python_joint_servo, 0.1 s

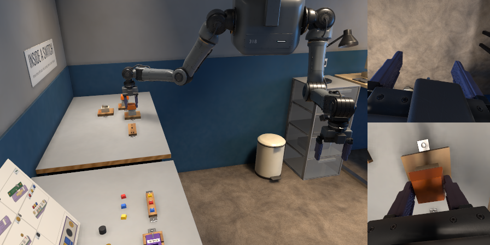R joints -11 26 118 65 -28 -94 -102, -146 -758 73, 0 0 -100, -26 97 0, 54. L joints 11 -1 -7 91 1 -103 6, 494 193 88, 0 0 -100, 0 -100 0, 94. Torso joints 591. Base. Camera 1476 -327 643, -92 -6 -39, -6 100 -2
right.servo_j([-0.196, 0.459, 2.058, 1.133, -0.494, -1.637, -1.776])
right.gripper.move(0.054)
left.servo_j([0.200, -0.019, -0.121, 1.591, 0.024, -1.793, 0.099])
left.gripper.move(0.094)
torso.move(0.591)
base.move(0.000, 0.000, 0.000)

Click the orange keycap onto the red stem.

right.servo_j([-0.189, 0.460, 2.064, 1.152, -0.500, -1.654, -1.775])
right.gripper.move(0.045)
left.servo_j([0.201, -0.019, -0.121, 1.592, 0.023, -1.794, 0.099])
